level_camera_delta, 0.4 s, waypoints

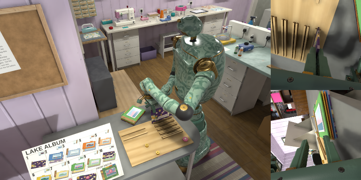R 28 878 1015, -79 18 -58, 10 98 17, 32. L 70 823 883, 18 98 -7, -36 13 92, 3. Base. Camera 936, -4 59 81, 100 7 0

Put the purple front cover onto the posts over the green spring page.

R498459528526503542500 L500457494513497506497 B500500500
